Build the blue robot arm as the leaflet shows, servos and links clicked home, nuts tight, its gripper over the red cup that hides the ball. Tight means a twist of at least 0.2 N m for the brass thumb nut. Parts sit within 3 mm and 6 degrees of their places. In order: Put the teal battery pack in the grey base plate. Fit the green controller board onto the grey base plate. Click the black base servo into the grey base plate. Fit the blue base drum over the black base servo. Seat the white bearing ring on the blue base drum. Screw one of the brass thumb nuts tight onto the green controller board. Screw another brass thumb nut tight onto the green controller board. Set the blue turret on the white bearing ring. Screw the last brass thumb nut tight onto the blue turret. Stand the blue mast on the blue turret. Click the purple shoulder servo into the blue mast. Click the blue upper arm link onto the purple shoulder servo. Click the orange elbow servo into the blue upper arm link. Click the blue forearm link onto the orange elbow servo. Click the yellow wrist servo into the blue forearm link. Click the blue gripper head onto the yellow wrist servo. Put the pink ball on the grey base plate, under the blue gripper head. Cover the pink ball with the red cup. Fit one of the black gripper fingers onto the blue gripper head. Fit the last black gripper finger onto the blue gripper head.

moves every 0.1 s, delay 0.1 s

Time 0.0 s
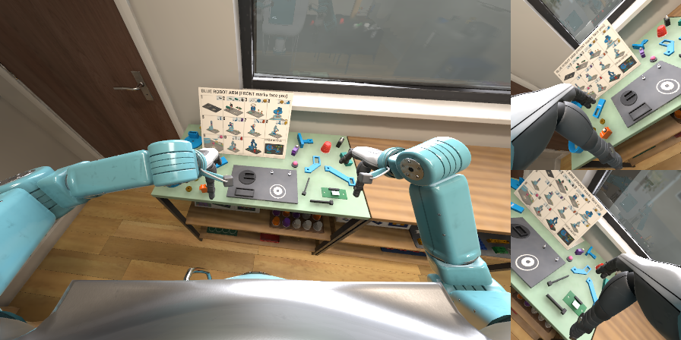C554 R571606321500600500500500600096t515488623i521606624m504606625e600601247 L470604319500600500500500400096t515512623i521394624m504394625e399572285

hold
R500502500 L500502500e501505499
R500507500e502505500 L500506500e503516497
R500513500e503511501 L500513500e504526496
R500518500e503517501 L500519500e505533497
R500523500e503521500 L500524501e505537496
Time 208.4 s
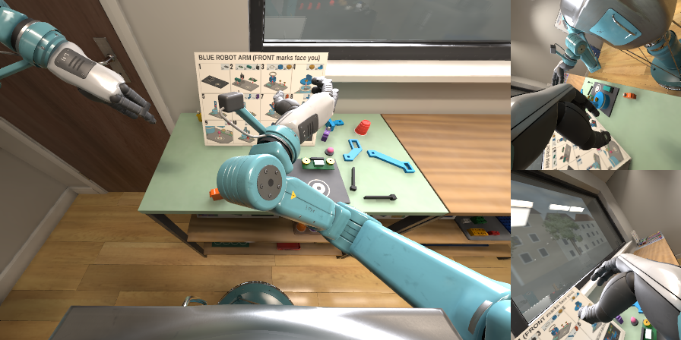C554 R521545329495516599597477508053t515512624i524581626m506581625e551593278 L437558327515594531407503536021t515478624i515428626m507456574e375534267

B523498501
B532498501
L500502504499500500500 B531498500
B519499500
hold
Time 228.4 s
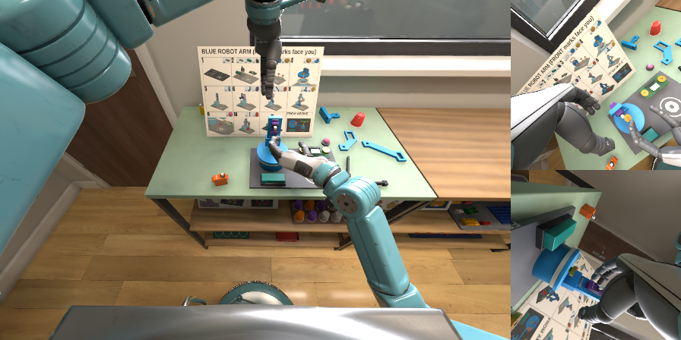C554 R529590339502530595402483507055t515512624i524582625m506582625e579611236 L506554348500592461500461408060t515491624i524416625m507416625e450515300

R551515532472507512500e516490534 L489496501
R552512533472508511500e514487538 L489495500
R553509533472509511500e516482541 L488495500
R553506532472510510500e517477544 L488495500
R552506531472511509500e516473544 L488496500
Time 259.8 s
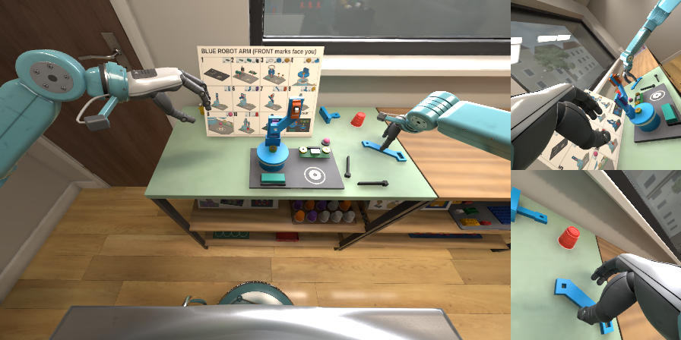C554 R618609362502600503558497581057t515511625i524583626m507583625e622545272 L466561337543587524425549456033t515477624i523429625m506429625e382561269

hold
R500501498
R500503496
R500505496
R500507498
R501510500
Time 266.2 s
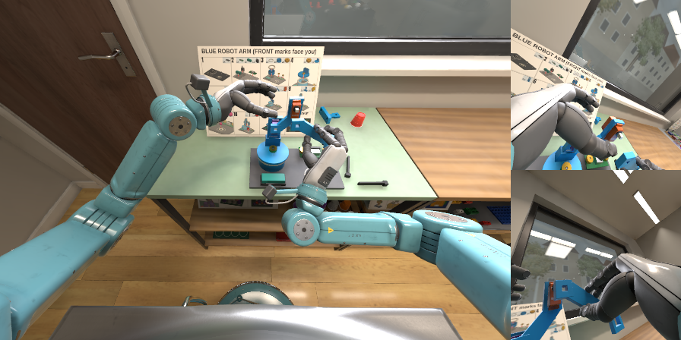C554 R537567329501497600563423497020t513516625i524549625m505552625e591591272 L512559343597522499499500400074t515498624i524409625m507409625e422591278

R499500513e497503497 L513502500
R500500508e499502498 L507501500
R500500503
hold
hold
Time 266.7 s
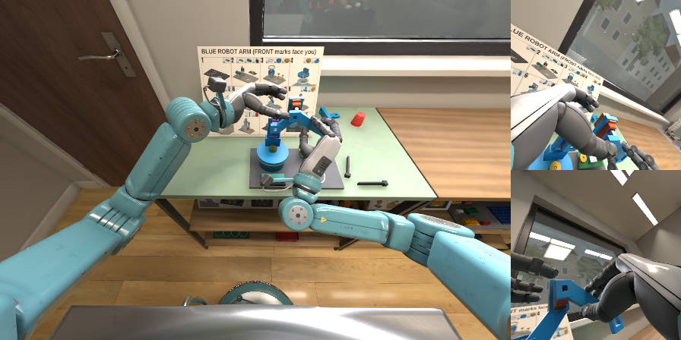C554 R536567334501496600563423496020t513515625i524549625m505552625e590592271 L516560343598522499499500400074t515498624i524409625m507409625e425592278

hold
R501498499500500501500t504524496m501492497
R502497498501500503500e499505496
R502496498501500504500e497507493
R502496498501500503500e497507493
R502497500501500502500e497505495 L500500500
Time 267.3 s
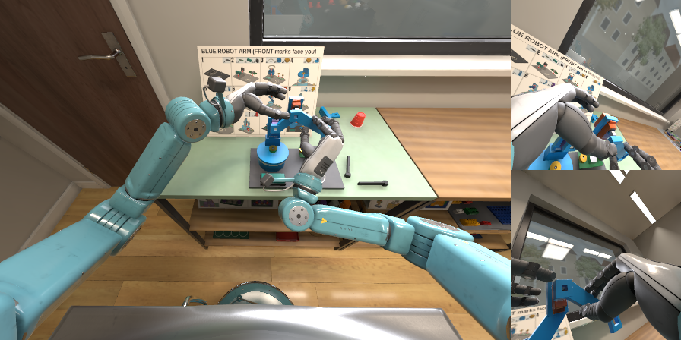C554 R537566333501495600567426496020t514516625i524549625m508552626e590594269 L516560343598522499499500400074t515498624i524409625m507409625e425592278

R501499502e497505495
R500500504e497504496
R500500504e497504496
R500500504
R500500503
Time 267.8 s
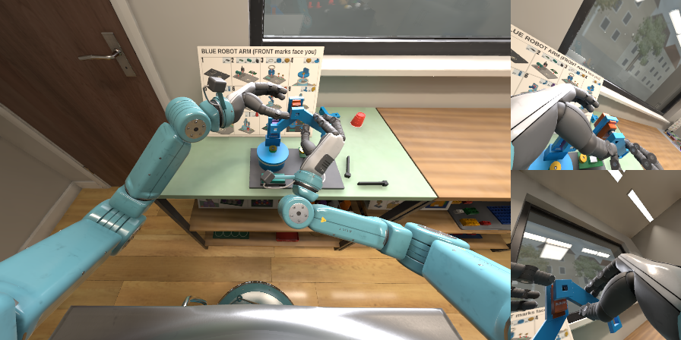C554 R538565335502495600567426495020t514516625i524549625m508552626e588596267 L516560343598522499499500400074t515498624i524409625m507409625e425592278

R500500502t504524495i495487494
hold
hold
Ri502489495m498494496
Ri503490496m498494496
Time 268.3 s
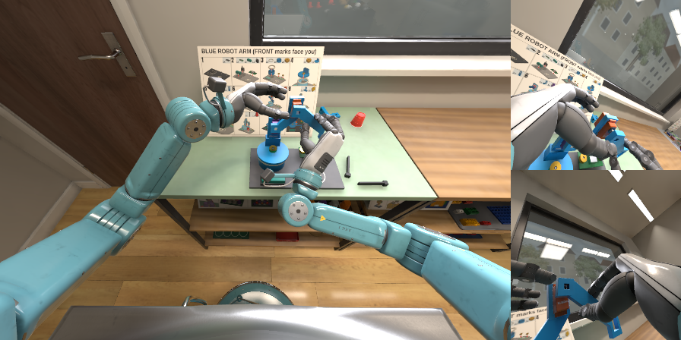C554 R537565335501495600567426495019t514514625i518549625m507549625e588596267 L516560343598522499499500400074t515498624i524409625m507409625e425592278

hold
Ri497488495m499491495
hold
R501500499
hold
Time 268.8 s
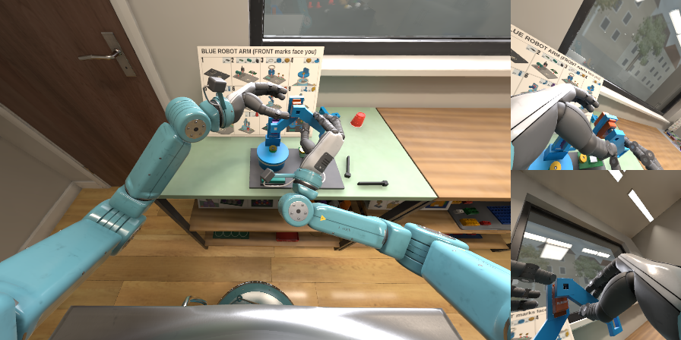C554 R538565335502495600567426495020t515515625i523550626m505551625e589596267 L516560343598522499499500400074t515498624i524409625m507409625e425592278

hold
hold
R500500498
R500500495e498505494
R500500494t501524495e497508490
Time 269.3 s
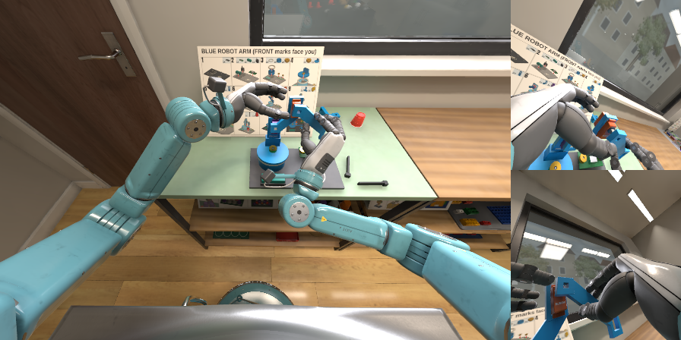C554 R538565334502495600567426495020t515515625i523550626m505551625e589596266 L516560343598522499499500400074t515498624i524409625m507409625e425592278

R499499494e497507491
hold
R500500499
hold
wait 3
R500500500500501497500
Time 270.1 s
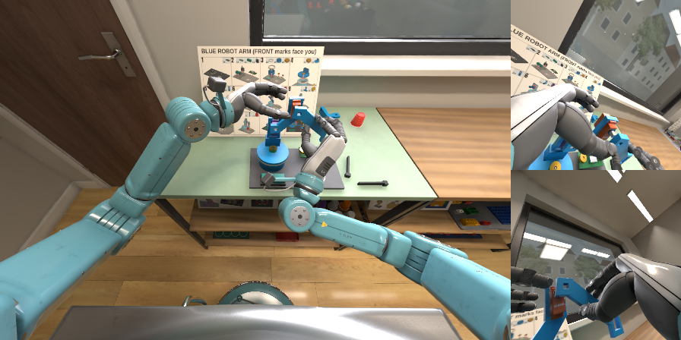C554 R538565332502495600567426495019t515516625i523550626m505551625e588598264 L516560343598522499499500400074t515498624i524409625m507409625e425592278

R500500500499501495500
R499499500499500494500
R499499501499500495500t500524496
R499499502500500497500
R500500503
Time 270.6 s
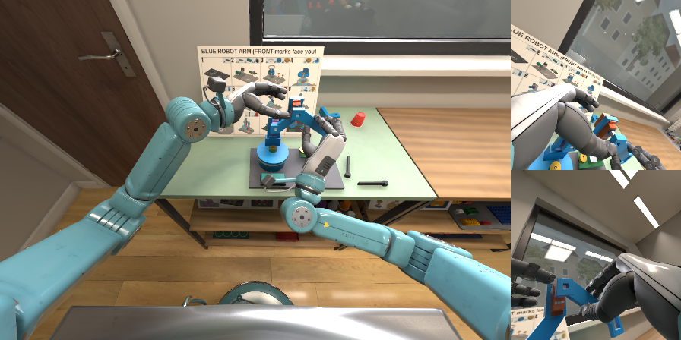C554 R537565333502496600561421496020t514515625i523549625m505551625e589597264 L516560343598522499499500400074t515498624i524409625m507409625e425592278

R500500504
R500500504
R500500504
R500499503
R500499502
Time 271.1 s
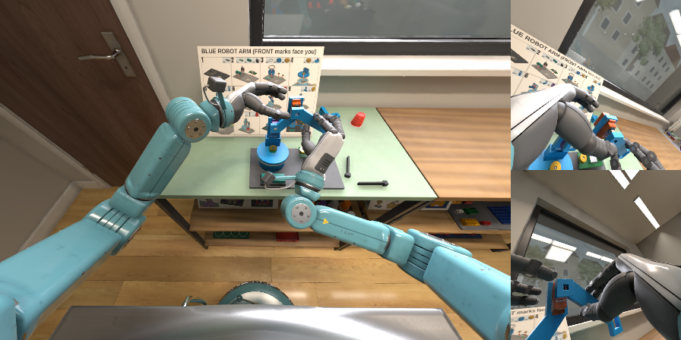C554 R537565335502496600561421495020t513515625i523549625m505551625e589597265 L516560343598522499499500400074t515498624i524409625m507409625e425592278

hold
hold
R500500497
R500500495
R500500494
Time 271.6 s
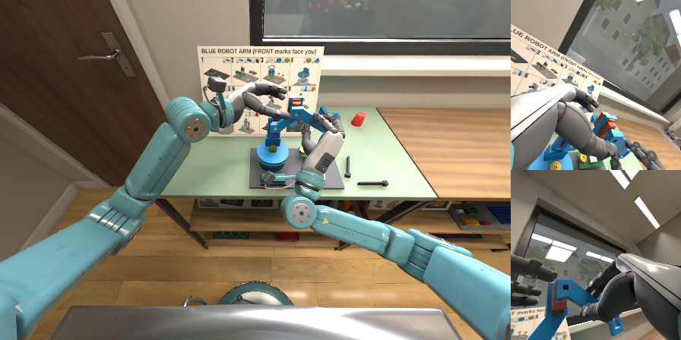C554 R537565334502496600561421495020t513515625i523549625m505551625e589597264 L516560343598522499499500400074t515498624i524409625m507409625e425592278

R500500494
hold
hold
hold
R500500500499500501500
R500500500499500502500
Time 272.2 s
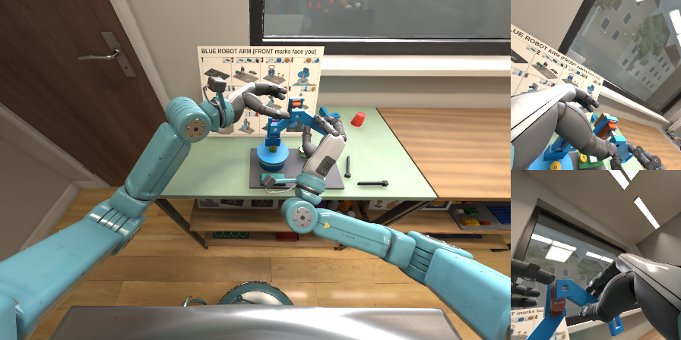C554 R537565332502496600561421496020t513515625i523549625m505551625e589598263 L516560343598522499499500400074t515498624i524409625m507409625e425592278

R500501501499500503500
R500501502498500503500
R500500502
R500500502
R500500504
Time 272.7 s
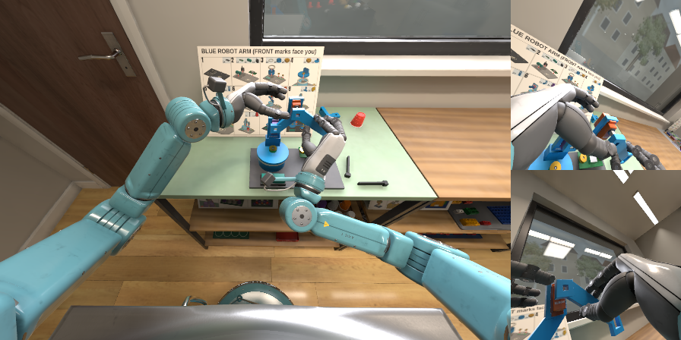C554 R537565333502498600564423498020t513515625i523549625m505551625e588598264 L516560343598522499499500400074t515498624i524409625m507409625e425592278

R500500505
R500499504
R500499503
hold
hold
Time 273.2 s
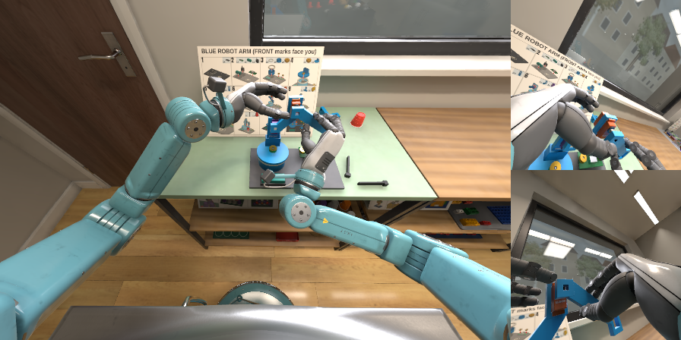C554 R537565335502498600564423497020t513515625i523549625m505551625e588598264 L516560343598522499499500400074t515498624i524409625m507409625e425592278

hold
R500500498
R500500495
R500500494t503524495
R500500494
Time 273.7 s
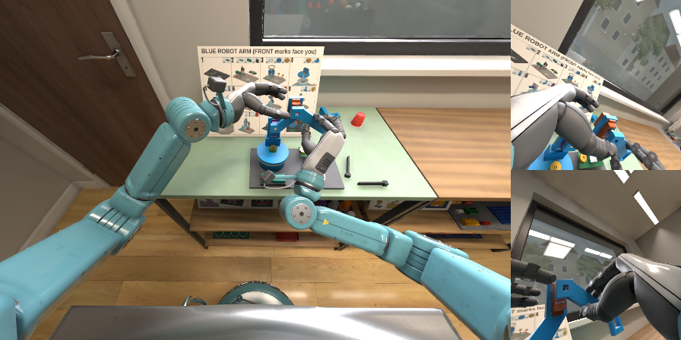C554 R537565333502498600564423498020t513515625i523549625m505551625e588598264 L516560343598522499499500400074t515498624i524409625m507409625e425592278

R500500496
hold
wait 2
R499500500501500500500
R498500501
R498500502
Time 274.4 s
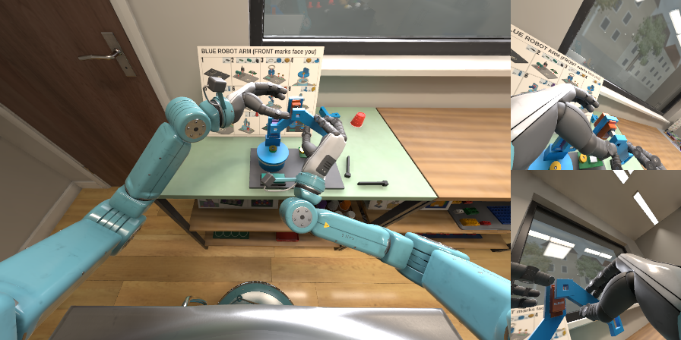C554 R537565332502498600564423497019t513515625i523549625m505551625e588599263 L516560343598522499499500400074t515498624i524409625m507409625e425592278

R500500503
R500500504
R500500504e500497505
R500499504
R500499503
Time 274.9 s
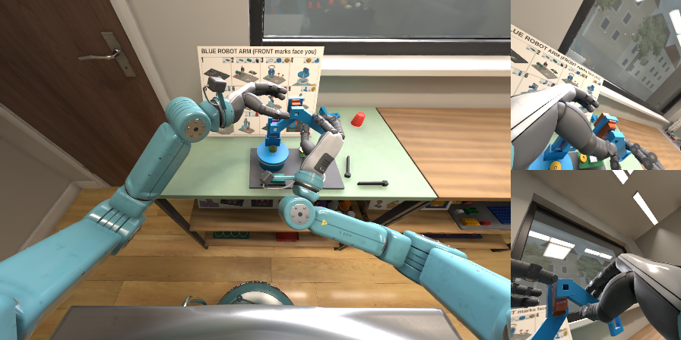C554 R537565334502497600564423497019t513515625i523549625m505551625e588598265 L516560343598522499499500400074t515498624i524409625m507409625e425592278

hold
R500500501
hold
hold
R500500500500501499500 L503501500t500496500i500502500m500503500
R500499500500501498500 L507502501t500494500i500505500m500505500
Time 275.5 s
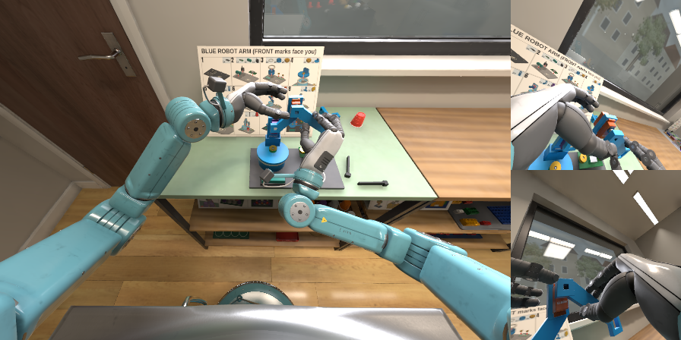C554 R537565335502497600564423497019t514515625i523549625m505551625e588598265 L516560343598522499499500400074t515498624i524409625m507409625e425592278

L512503502499500499500t500494500m500505500
R500500500 L514503503t500495500i500505500m500505500
L512503502t500495500i500505500m500505500e506497504
L509502501t500495500i500505500m500505500e501495505
R500500501 L504501501t500496500i500505500m500505500e500497503
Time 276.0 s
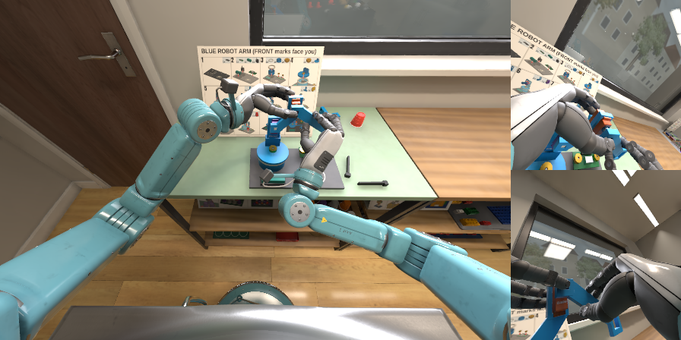C554 R537565335503497600563422496019t514515625i523549625m505551625e588597265 L522561344598521498499499400058t515490624i524417625m506417625e428591280

R500500502 Lt500501500i500505500m500505500e501499501
R500500503 L501500500500501500500t500499500i501500500m500501500
R500500503 Lt500489499i500503499m500503499
R500500503 Lt501476497i499509499m500508498
R500500503 Lt503465492i498517498m499516496
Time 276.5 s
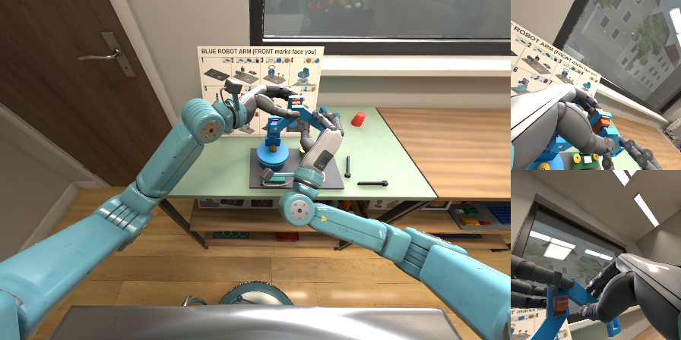C554 R537565336503497600563422496019t514515625i523549625m505551625e588597266 L523561344598521498498499400050t515486624i524420625m506421625e428591280

Lt503467491i498518497m499518495
Lt502467490i499521496m499520495
hold
R500500501
Lt502466490
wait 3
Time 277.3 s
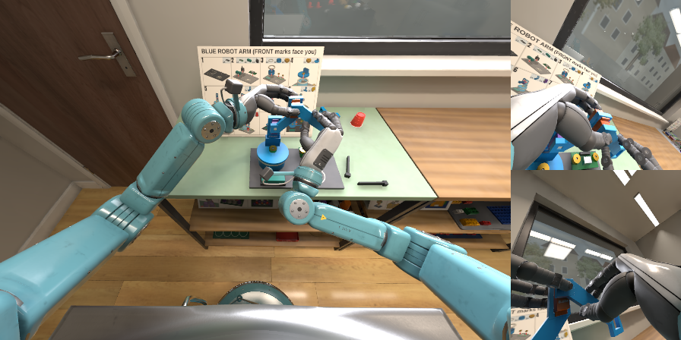C554 R537565336503498600563422496019t514515625i523549625m505551625e588597266 L523561344598521498498499400044t515482624i524423625m506423625e429591280

hold
Rt501524495
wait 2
Lt501482497i499509499m500509498
Lt500499500i500501500m500501500
Lt500501500i500499500m500499500
Lt500501500i500498500m500499500
L500500500t500501500i500498500m500498500
Lt500502500i500498500m500498500
Lt500509500i500492500m500492500
Lt500513500i500488500m500487500
L497500500t500511500
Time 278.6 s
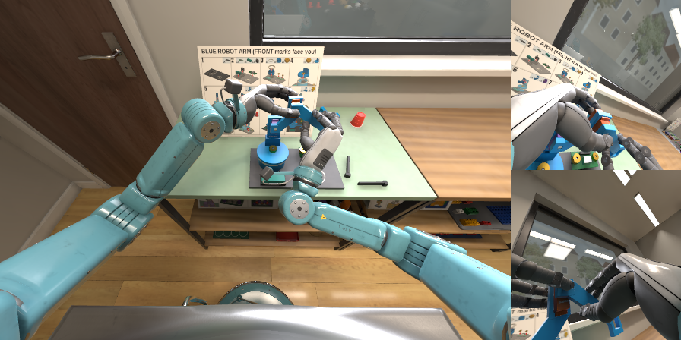C554 R537565336503498600563422496019t514515624i523549625m505551625e588597266 L523561344598521498498499400059t515489625i524415626m506416625e428591280

L493499501i500496500m500496500
R500500498 L489498501
R500500497 L488497500
R500500497 L489497500
L492498500
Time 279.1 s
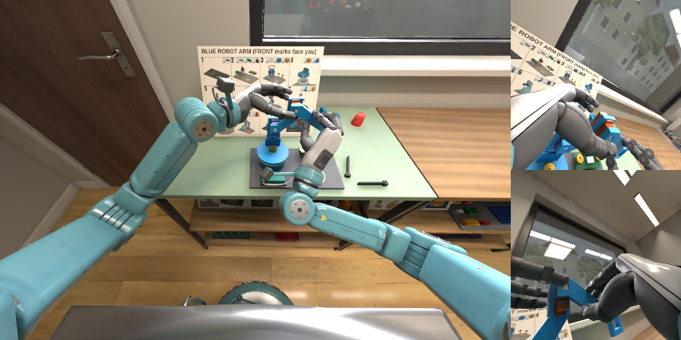C554 R537565336503498600563422496019t514515624i523549625m505551625e588597265 L518560344598521498498499400074t515498624i524409626m506409625e424590280

L495499500
hold
L500500500
hold
Rt500518498i498491497m500493496 L500500500
Rt500506500i500497499m500497499 L495499500
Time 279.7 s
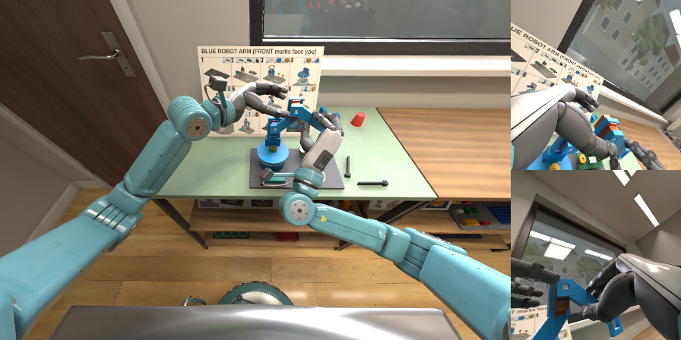C554 R537565336503497600563422496020t513515625i523549625m505551625e588597265 L517560344598521498498499400074t515498624i524409626m506409625e423590280

Rt500499500i500501500m500501500 L488498500
R499500498i500503501m500502500 L479497500501500501500
R499501496t500500499i501506502m500503500 L470498500502502504500
R499501488t500499499i500506501m500503500 L460504497506506511500
R500501480t500497499i499506499m500507500 L452511494511510518500
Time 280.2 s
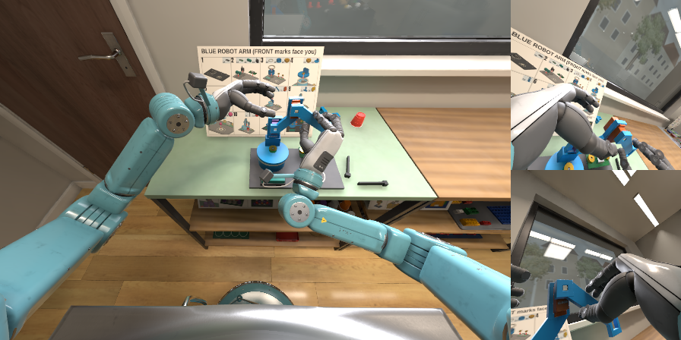C554 R537565333503497600563422496025t514513624i523553627m506554625e588598264 L504560343596529495494503400074t515498624i524409626m506409625e411586278

R500502474t501495500i499515500m500518500 L446516493513514522500
R499504472t501498501i501519500m500518501e504505488 L444516493513517524500
R499511477t501502500i501515499m501512500 L443515492513518524500
R499516485t501505500i501507499e501507485 L445512491513518523500
R500516493t501506500i501503499e499508484 L457509492511514518500
